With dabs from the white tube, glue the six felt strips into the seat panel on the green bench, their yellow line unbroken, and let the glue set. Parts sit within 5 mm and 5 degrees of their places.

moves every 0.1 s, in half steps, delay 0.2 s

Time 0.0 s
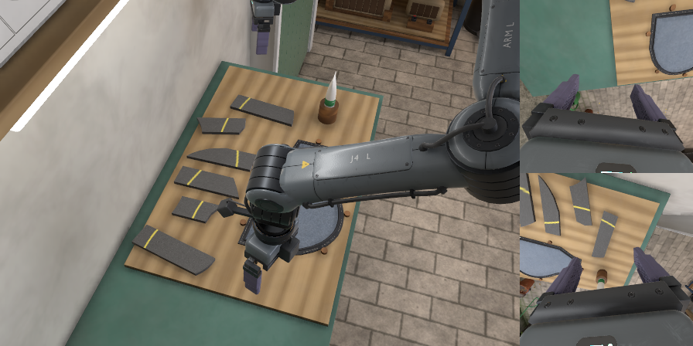C550 R508712541496600498488502599094e592657543 L513713370499600500558501582094e573604348

hold
B502499494
B506495480
B510490463
B514486449
B515484443
B515485444
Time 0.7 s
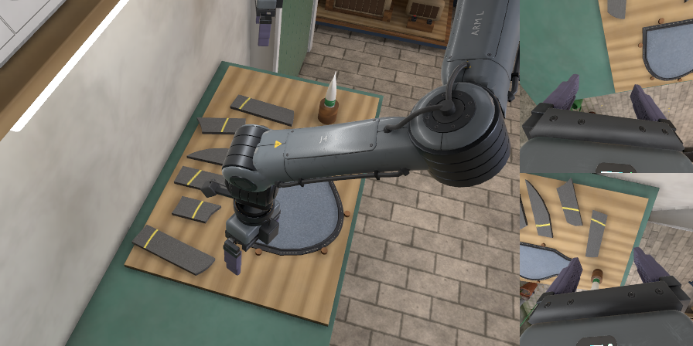C550 R512712558496600498498502600094e595657551 L500713386499600500566501575094e556603359

B513488454
B509492469
B503497487
hold
hold
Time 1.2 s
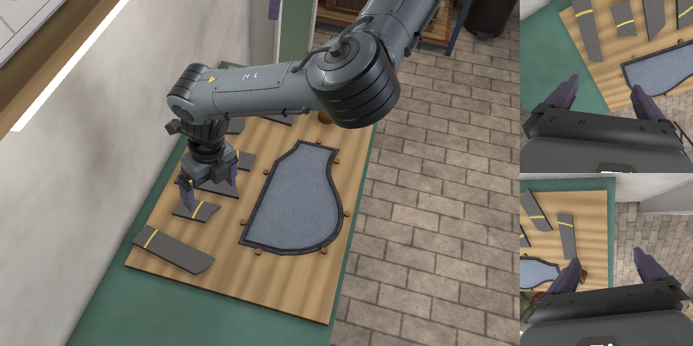C550 R520712581495600499513502599094e601657561 L483713413499600500576501565094e535604378

hold
hold
hold
hold
L507498511500502500470
L515496524502506502500
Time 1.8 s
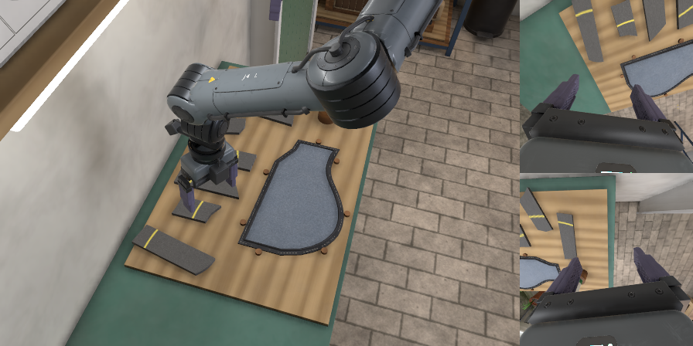C550 R520712580495600499512502599094e601657561 L483713412499600500576501565094e536604377

L528494545502512502500
L542490563504516503500
L553490580506520503500
L558488587506522503500e510516499
L558486593506522503500
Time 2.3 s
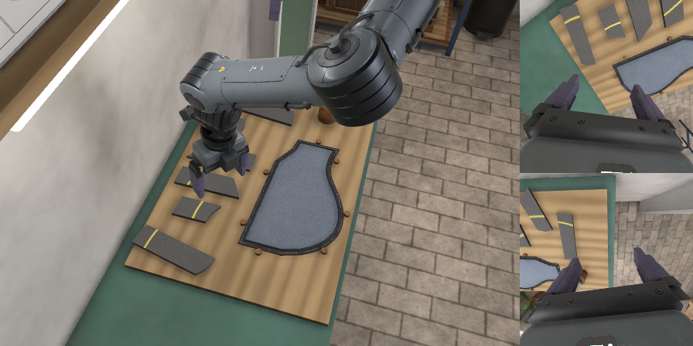C550 R520712580495600499513502599094e601657561 L491711424497600503582501557079e536601376

L560486593506524503500
L560488593508524503500
L560488591508522501500
L560486591508522501500
L560486593508524503500
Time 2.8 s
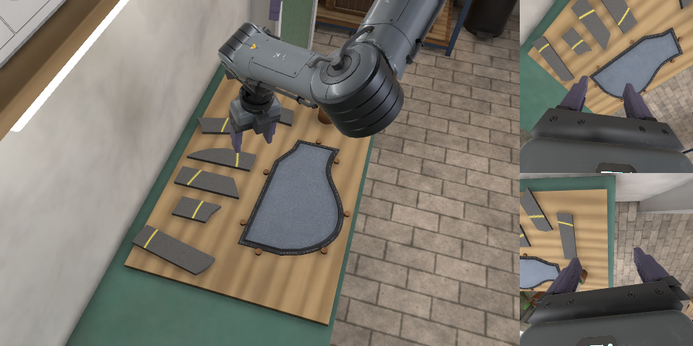C550 R520712580495600499513502599094e601657561 L506707447495599509592501539064e538609378

L560488591508524501500
L560488591508522501500e488560550
L560486593508522501500e467544555
L562486593508524501500e454534564
L562486591508524499500e453534571
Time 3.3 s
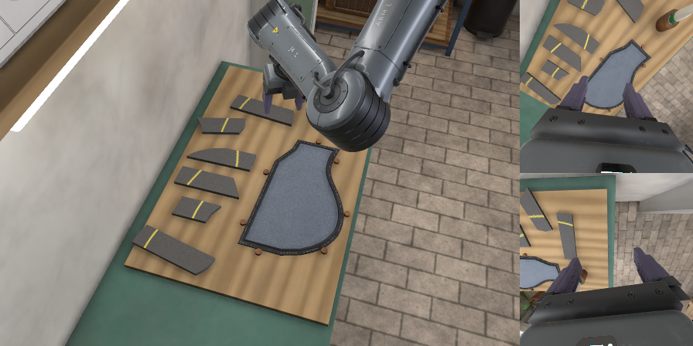C550 R520712580495600499512502599094e601657561 L525703475496598519599501516064e535629391

L562486591508522499500e452534581
L562486591508522499500e451528591
L562486591508524499500e450522599
L562486591508524497500e449512605
L562486589506522497500e452506611
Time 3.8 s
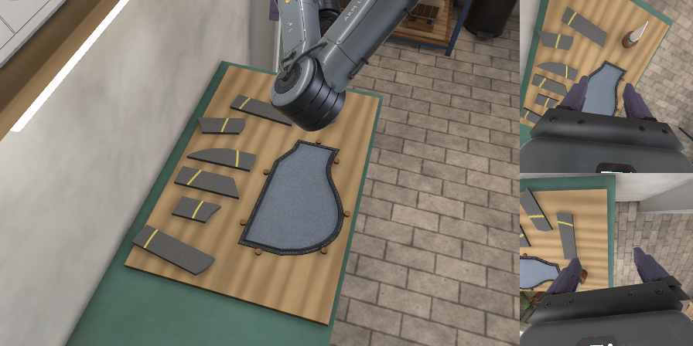C550 R520712580495600499513502599094e601657561 L541700498501597525600501495064e525636408

L555486582506520497500e455492607
L549490570506518497500e460482596
L535492550504514499500e467478573
L522494529504508499500e479480543
L510498513e490488517
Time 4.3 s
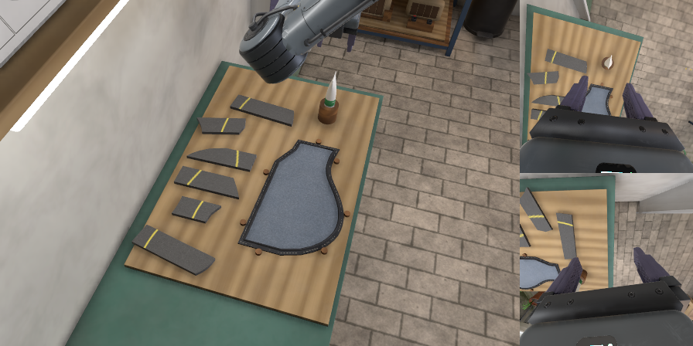C550 R520712580495600499512502599094e601657561 L558696522508595531597500474064e510635442

hold
hold
hold
R500504500 L500502500
R500514500e500514500 L500512500e500514500
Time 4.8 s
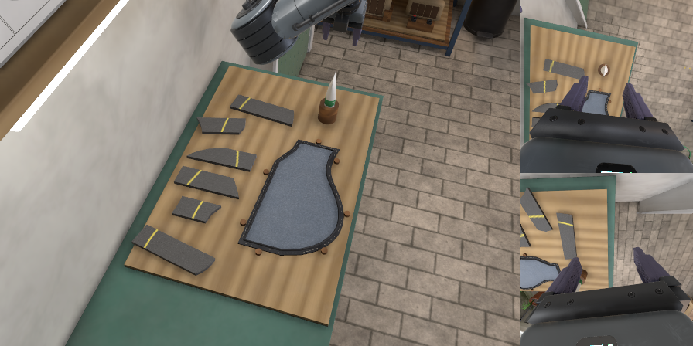C550 R520712580495600499512502599094e601657561 L559696525509594532596500472064e509633444

R500526500e500528502 L500526500e500528502
R502538500e500538500 L502540500e500538500
R500548500e499540492 L500548500e503542496
R500550498e499540492 L500548498e503544496
R500544498e499540494 L500544500e502542498
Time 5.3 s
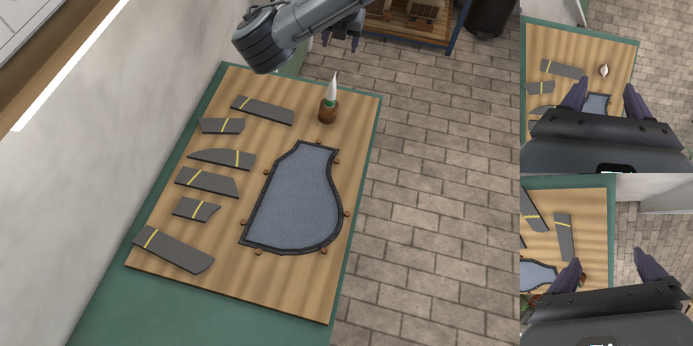C550 R520721580495600499512502599094e601665560 L560704525509594532596500472064e509641443

R500538502e500540502 L500538500e500540500
R500540502e500540502 L500540500e500540500
R500540500e500540500 L500540500e500540502
R500540498e500540498 L500542500e500540500
R500538500e500540502 L500538500e500540502
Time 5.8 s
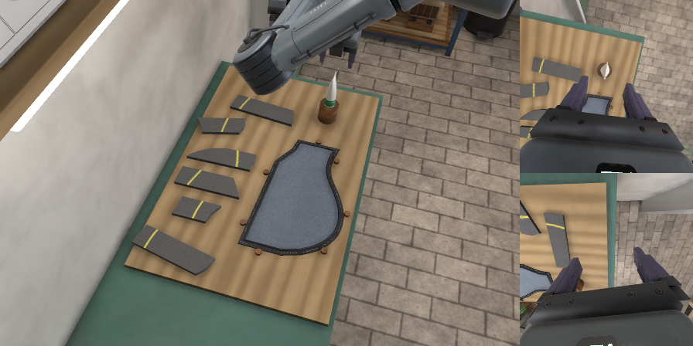C550 R520733580495600499513502599094e601676559 L559716525509594532596500472064e510653443

R500538500e500542502 L500538500e500540502
R500540500e500540500 L500540500e500540502
R500536500e501540504 L500536500e498538502
R500524500e502538514 L500524500e495532507
R498510502e501522510 L500510502e497518506
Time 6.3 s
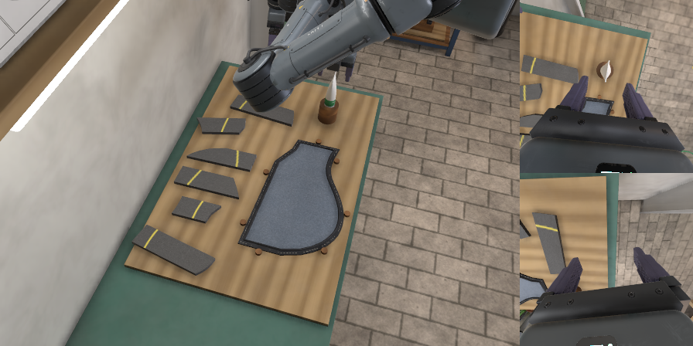C550 R520743580495600499513502599094e601687559 L560727525509594532596500472064e509664443

hold
hold
L500502498
R502502500
L500502500500500500486
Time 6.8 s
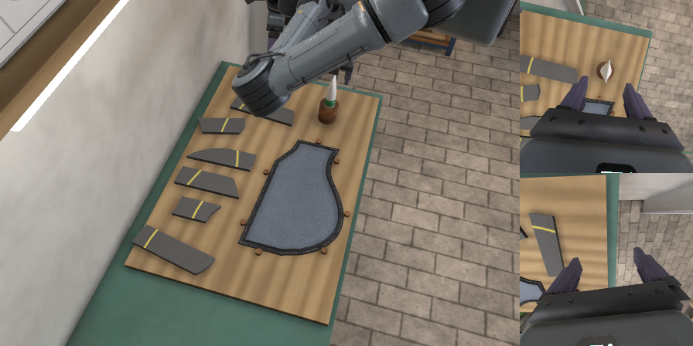C550 R520745580495600499513502599094e601690561 L560728525509594532596500472064e509666444

L501512504
L501524508
L504546514
L507568521
L507572523
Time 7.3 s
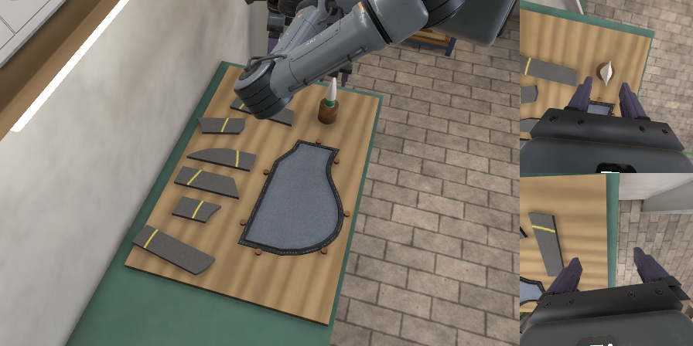C550 R520745580495600499513502599094e601690561 L560734527509594532596500472050e511669443

L505568522500500500500
L504552516
L502532512500500500460
L503518506500500500460
L502508502500500500460
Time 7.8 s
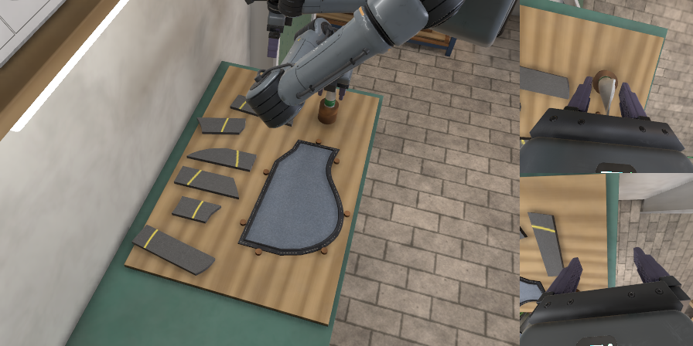C550 R520745580495600499513502599094e601690561 L561750532509595531596500472050e516674445

L500502500
L498500500502500500460
L498500500500500500472
hold
hold
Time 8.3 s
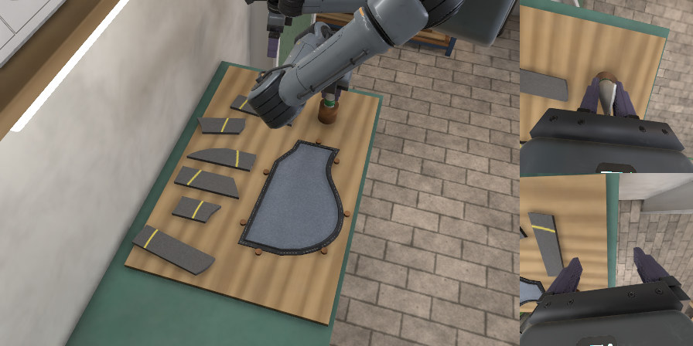C550 R520745580495600499512502599094e601690561 L561751532509595531596500472027e516675445

hold
hold
L500490500
L500474500
L500452500
L498434496500498500500
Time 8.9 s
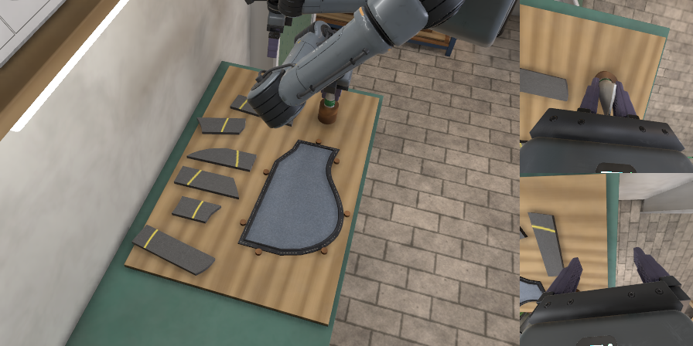C550 R520745580495600499512502599094e601690561 L561749532509595531596500472027e516674445

L485438478500486500500
L472458451500470498500
L462482426500456498500
L455500415498450500500
L453514413500448500500
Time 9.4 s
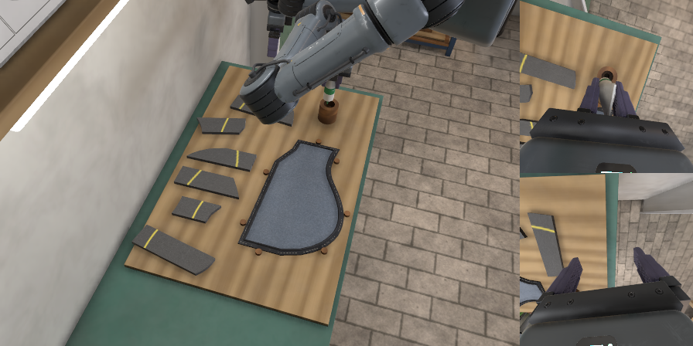C550 R520745580495600499513502599094e601690561 L557735525505594533599499487027e512669436

L455526417500448500500
L460540424500452502500
L466552436500458502500
L471552449500466500500
L479544462500476500500
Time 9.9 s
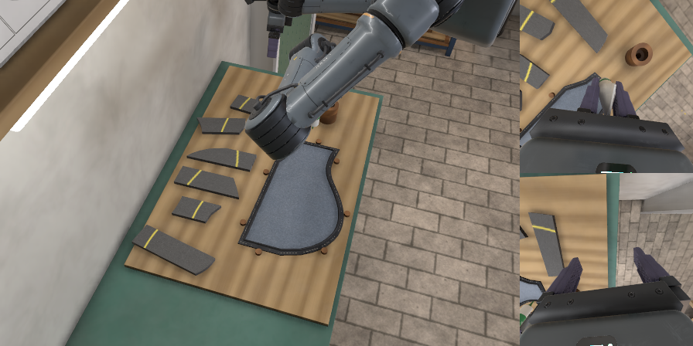C550 R520745580495600499512502599094e601690561 L546741504490595531595500531027e517664413

L489536479500486502500
R500500500 L495524493
L493504493500498500500
L486488484500496500500
L469486464500492500500
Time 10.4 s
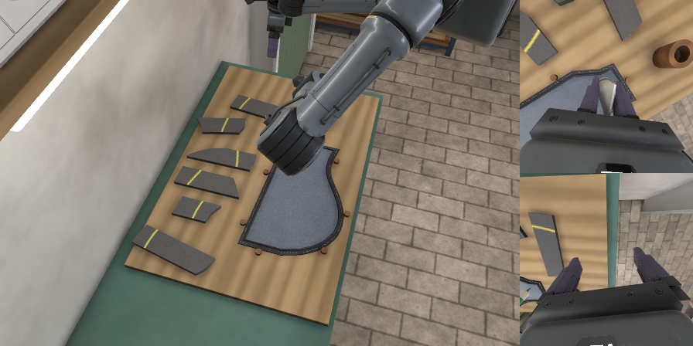C550 R520745580495600499512502599094e601690561 L541752495484595528587500550027e521662404

L457492449500488500500
L459502451500486500500
L471512463502488500500
L486516482
L495512493
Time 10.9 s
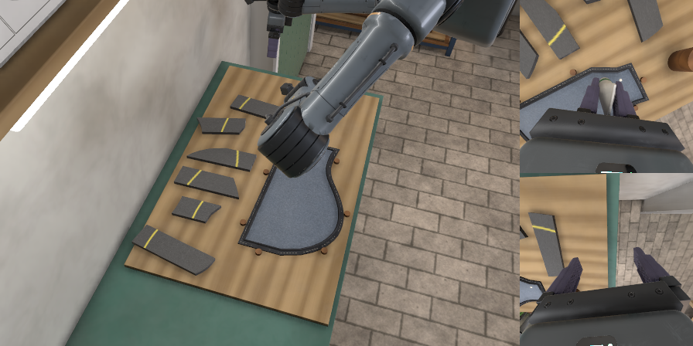C550 R520745580495600499512502599094e601690561 L532751484481595526581500558027e522652395

L499496494500498500500
L496484482498494500500
L490484457498486500500
L486492439500482500500
L488504441500484500500
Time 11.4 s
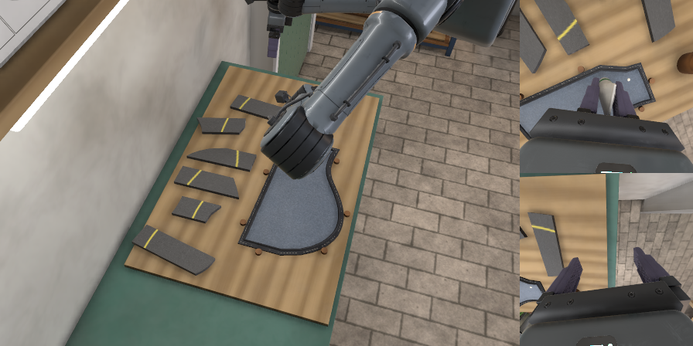C550 R520745580495600499513502599094e601690561 L530751481480595526579500561027e522651393

L490512457500486500500
L495514478
L497510492
L499498492500496500500
L495486480500492500500
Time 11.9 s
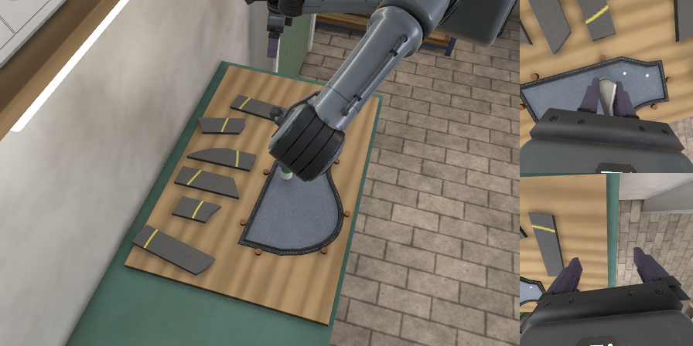C550 R520745580495600499512502599094e601690561 L527752468477595523571500571027e525644387

L490484457500486500500
L486490439500480500500
L487502443500482500500
L490512457500486500500
L495514478500492500500
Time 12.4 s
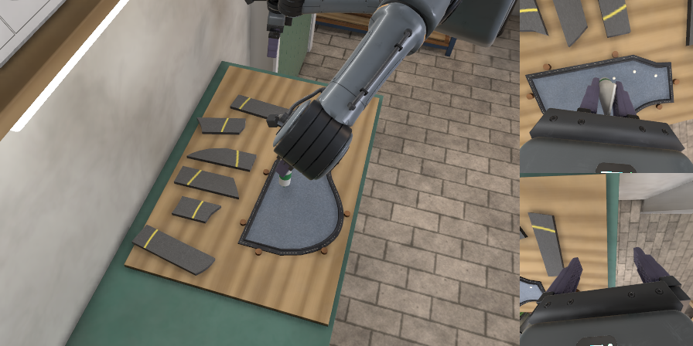C550 R520745580495600499512502599094e601690561 L525750458475595520561500579027e528635382

L497510492
L497498492500498500500
L493486481500494500500
L486484457500488500500
L480492442500482500500
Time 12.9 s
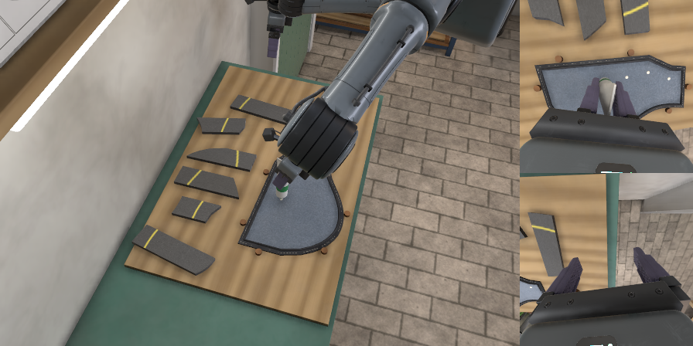C550 R520745580495600499513502599094e601690561 L523752453473595518556500583027e528633380

L481502444500484500500
L487510459500490500500
L493512479500494502500
L499512494
hold
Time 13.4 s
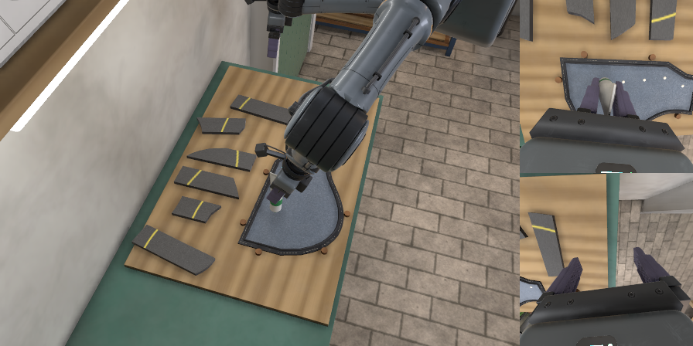C550 R520745580495600499512502599094e601690561 L519751440471595515545500589027e530627378

hold
hold
L495490493500498500500
L490484481500496500500
L477486461500492498500
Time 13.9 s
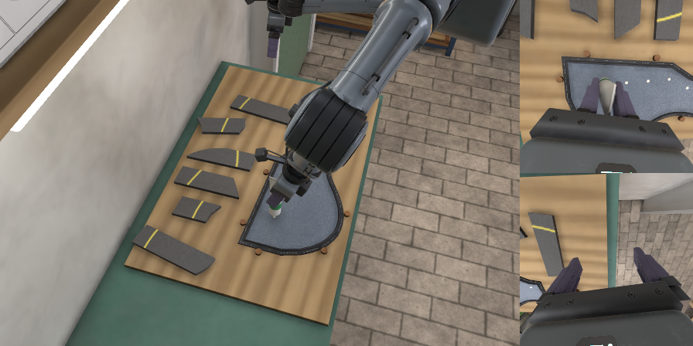C550 R520745580495600499512502599094e601690561 L519753439471594515545500589027e530627378

L469492444500488498500
L471502447500488500500
L481512460500492500500
L489514479
L497510494
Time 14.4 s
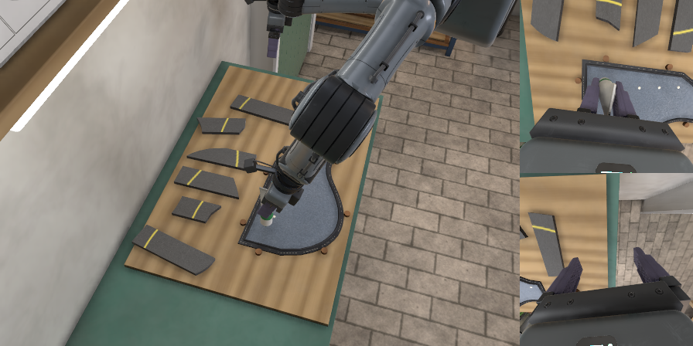C550 R520745580495600499512502599094e601690561 L513750429470595512537500593027e531620376

L512498498
L528486494
L557484485
L580492480
L578502482
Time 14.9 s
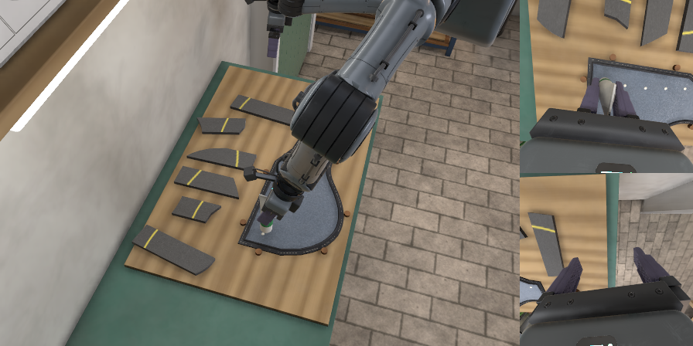C550 R520745580495600499513502599094e601690561 L516751425470595512536500593027e532618376

L559510486
L529514492
L510512499
L507498507500502500500
L516486516500504500500
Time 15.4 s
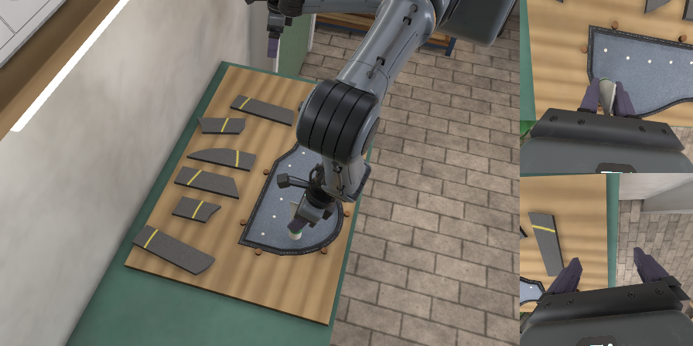C550 R520745580495600499512502599094e601690561 L531752421470595512536500593027e533621375

L534486532500508500500
L550492544500510500500
L548502542500510500500
L534510532500508500500
L518512518500506500500
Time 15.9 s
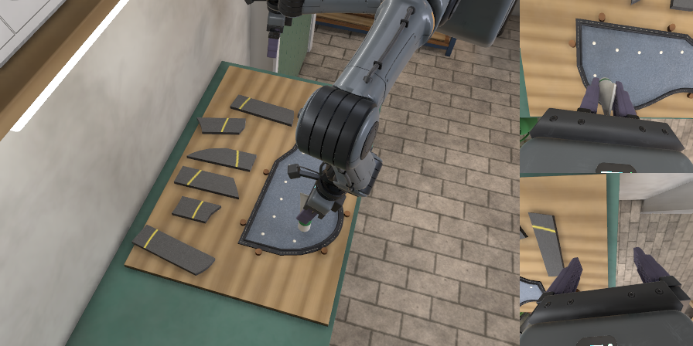C550 R520745580495600499512502599094e601690561 L540750429471595514542500591027e534627376

L507510505
L500506500
hold
hold
hold
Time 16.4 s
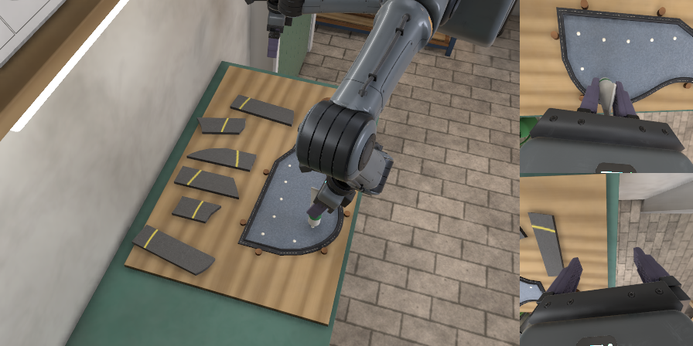C550 R520745580495600499512502599094e601690561 L543753432471595515545500589027e534631376

L503492508
L507484519500504500500
L513486541500512500500
L518492560500516500500
L518502558500516500500e494542517
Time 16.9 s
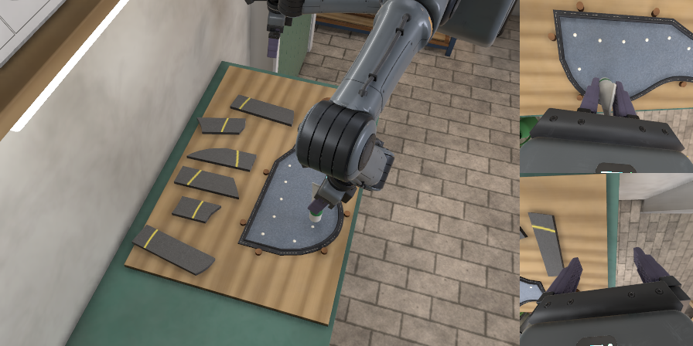C550 R520745580495600499512502599094e601690561 L545750437472595516549500587027e534632377

L512512543500514500500
L505514522
L503510508500502500500
L501498508500504500500
L501486520500506500500
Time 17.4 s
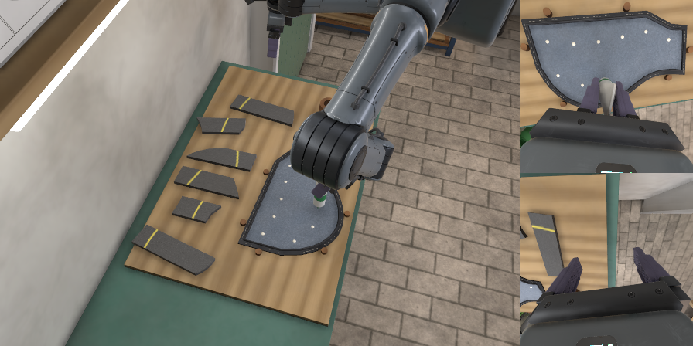C550 R520745580495600499513502599094e601690561 L548752447474595518557500582027e533640380

L500484544500514500500
L500492564500520500500
L500502563500518500500
L500510546502514500500
L499514524502508500500
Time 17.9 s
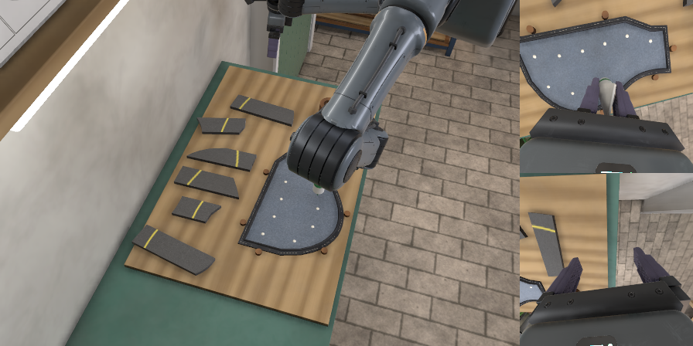C550 R520745580495600499512502599094e601690561 L548750459476595521568500574027e531645383

L499510508
L499498508500504500500
L499486520500508500500
L498484547500512500500
L494492567500518500500
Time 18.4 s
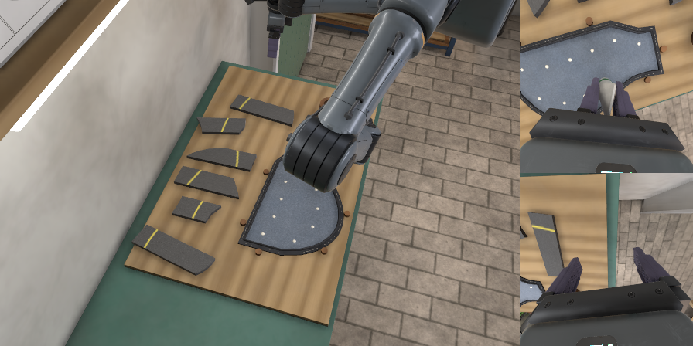C550 R520745580495600499512502599094e601690561 L548751464478595524572500569027e530647385

L494502563500518500500
L496510545500512500500
L499514522500506498500
L501510508
L503498508500502500500
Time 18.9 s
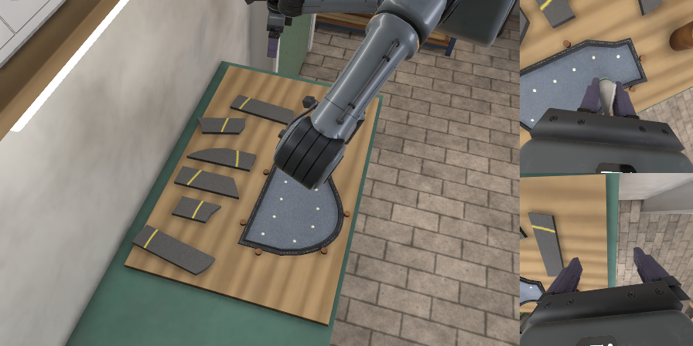C550 R520745580495600499512502599094e601690561 L547752478481595526580500559027e527654391

L508486519500506500500
L517484540500512500500
L523490557500514500500
L521502556500512500500
L516512542500508500500
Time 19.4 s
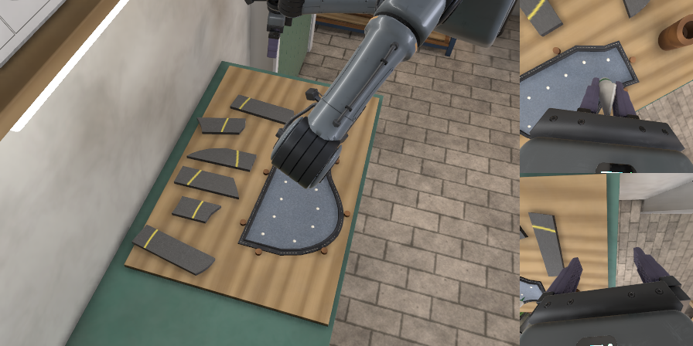C550 R520745580495600499512502599094e601690561 L549750484483595527584500554027e527657394

L509514521500504500500
L503510506
L500496498
L502480500500502500500
L506464513500512500500
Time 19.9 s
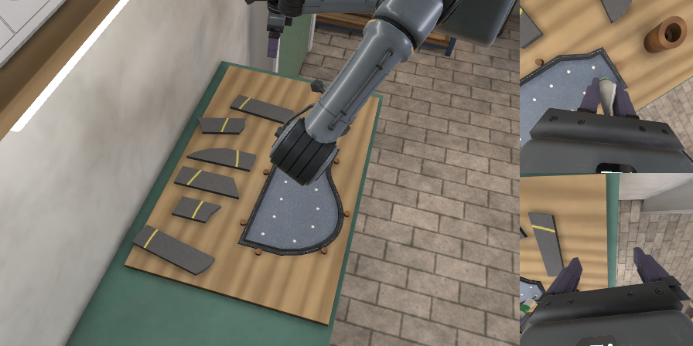C550 R520745580495600499512502599094e601690561 L552752492484595528587500550027e527664401

L510452527500522500500
L513448541500532500500e482512535
L515448551500540498500e464520567
L514458565500544498500e458528598
L514476581498548500500e463536620
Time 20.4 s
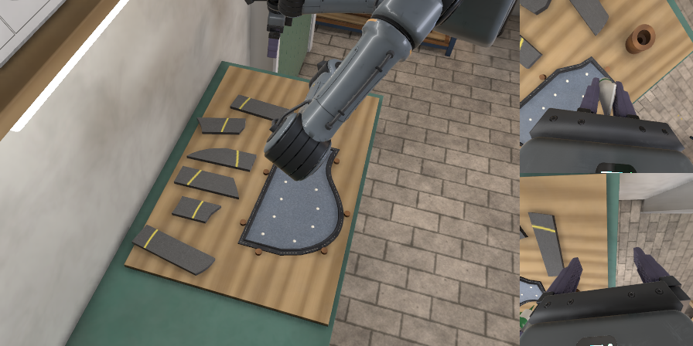C550 R520745580495600499512502599094e601690561 L555739501492594532596499527027e522666408

L518490592498548500500
L518498594498546500500
L515502585500540500500
L513502569500534500500
L508500549500524500500
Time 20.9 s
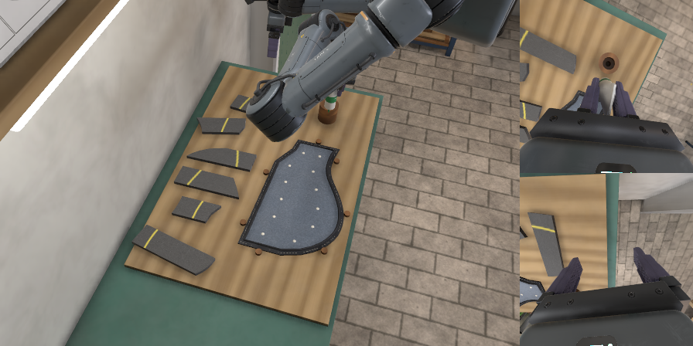C550 R520745580495600499513501599094e601690561 L560736524505595532599500485027e516673439

L506500531500514500500
L504500516502508500500
hold
hold
hold
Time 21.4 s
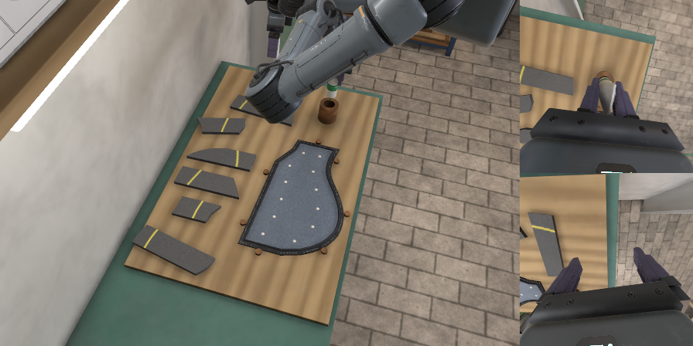C550 R520745580495600499512502599094e601690561 L561736532510594531596500471027e515674447

L500502500
L500514500
L500526500
L500534500
L498538498
